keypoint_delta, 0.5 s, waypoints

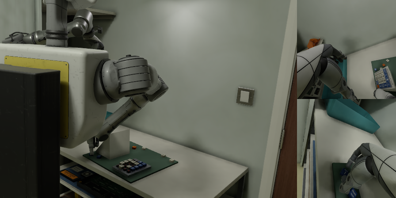R -264 597 1380, 1 100 0, -20 0 98, 14, tips 16 29 122, 18 72 124, 7 47 80, -11 44 71. L -254 128 1416, 0 100 0, -32 0 -95, 104, tips 9 10 133, 25 -112 135, 6 -113 135, -11 -113 131. Base. Camera 621, 1 20 98, 100 -7 0

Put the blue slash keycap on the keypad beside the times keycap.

R500504502499500506501500494t500503500i500495499m500500499r500500499 L500500500499500500499500500 B500500500
